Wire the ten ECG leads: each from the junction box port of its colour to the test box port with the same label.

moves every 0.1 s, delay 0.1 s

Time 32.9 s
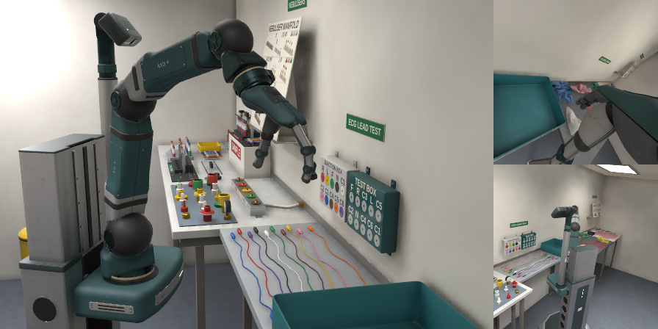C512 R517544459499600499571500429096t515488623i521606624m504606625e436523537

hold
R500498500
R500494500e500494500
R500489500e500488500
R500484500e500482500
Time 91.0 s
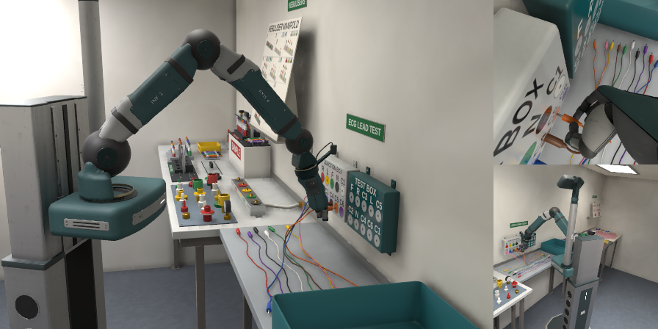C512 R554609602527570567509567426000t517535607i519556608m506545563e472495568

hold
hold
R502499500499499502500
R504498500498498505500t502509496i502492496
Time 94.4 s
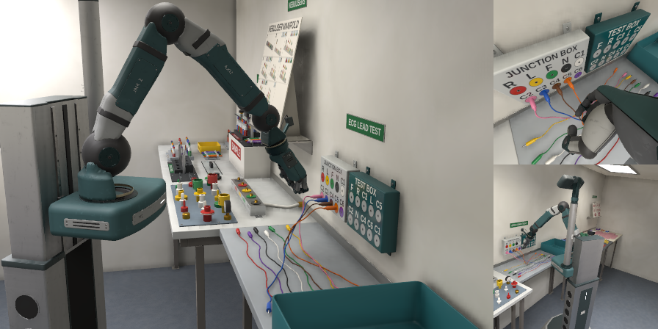C512 R530592609497577563566549443011t517528606i517566608m506543574e450480564

R479499513497484494500
R480500513497484494500
R480501513496484493500
R480503513496484493500
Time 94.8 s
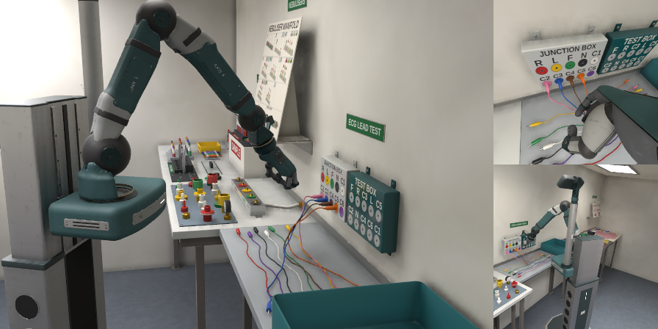C512 R521592614490581558582540459011t517528606i517566608m506543574e445478564

R480504513496484493500
R481506513496484493500
R482507513496484493500
R483509513496484493500
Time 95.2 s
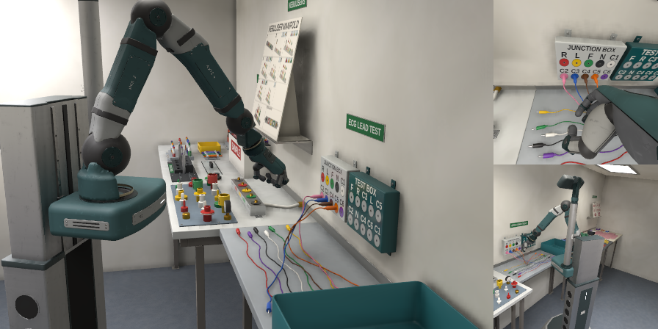C512 R512594619485586549594527481011t517528606i517566608m506543574e442477565

R483512513496484492500
R484515512497485492500
R486518512497485492500
R488523512496485492500
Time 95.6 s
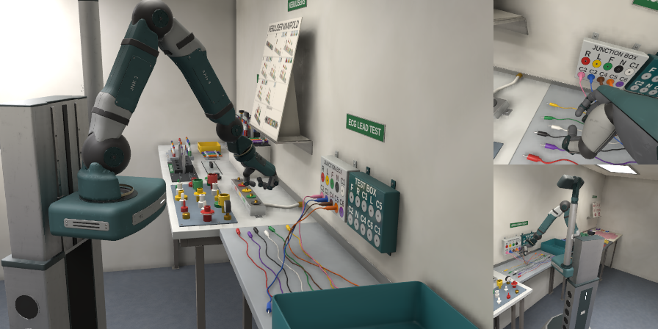C512 R506599623485590541599517500011t517528606i517566608m506543574e443478568

R488530512496485492500
R490540511496486492500
R493546510497488493500
R496548507498492495500
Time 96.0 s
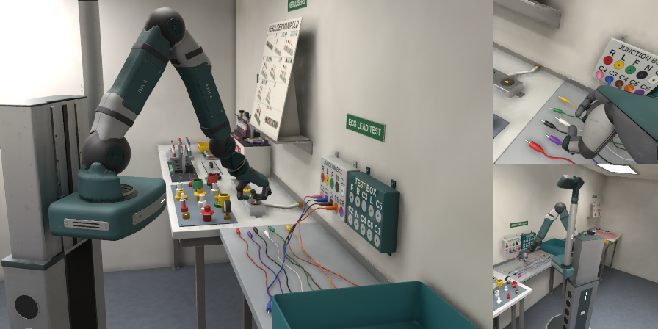C512 R502612627488594532598505521011t517528606i517566608m506543574e450483576

R497545504499495496500
R498536502
R499525501
R500513500
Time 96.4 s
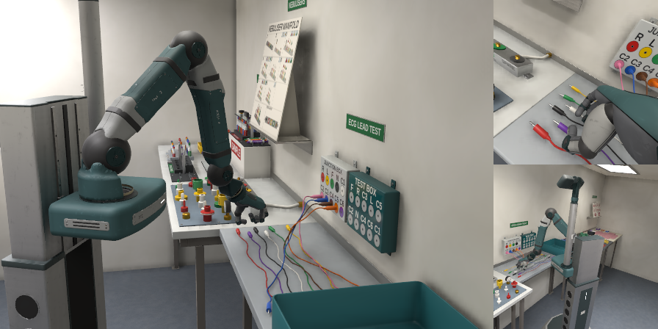C512 R501632629491595529595500530011t517528606i517566608m506543574e463498589

R500504499500500500500
R500500499
hold
R500501500
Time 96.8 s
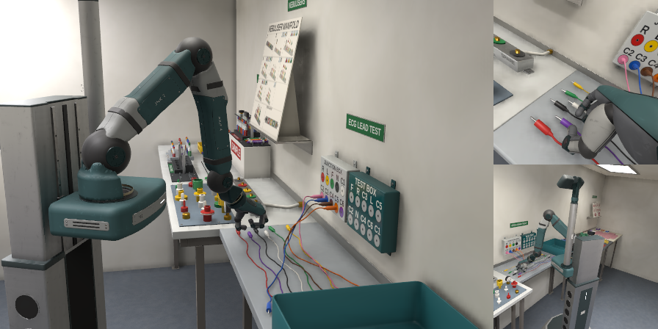C512 R501634629491595529595500530011t517528606i517566608m506543574e464499589

R501505500
R501510500
R501513499
R500512499
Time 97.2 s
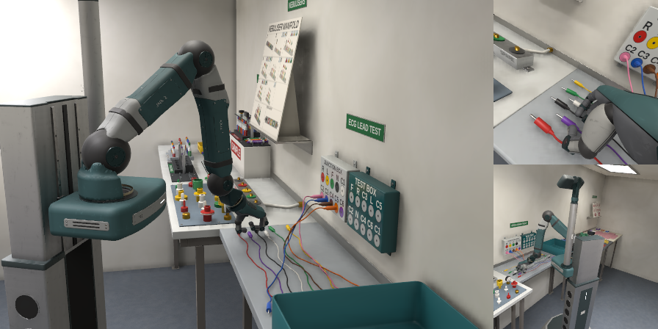C512 R501638629491595529595500530011t517528606i517566608m506543574e466502591

R500510500
R500507500
R500504500
hold
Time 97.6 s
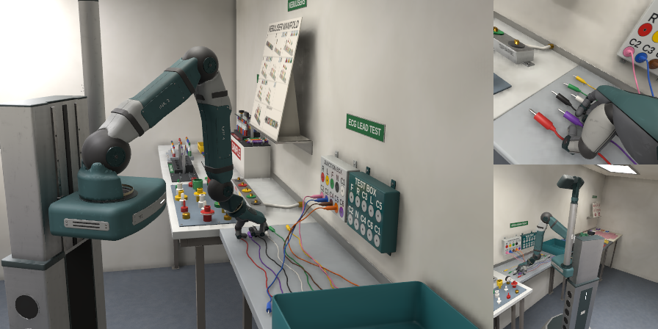C512 R501641629491595529595500530011t517528606i517566608m506543574e468505592

hold
hold
Rt500503500i500496500
Rt500505500i501495500
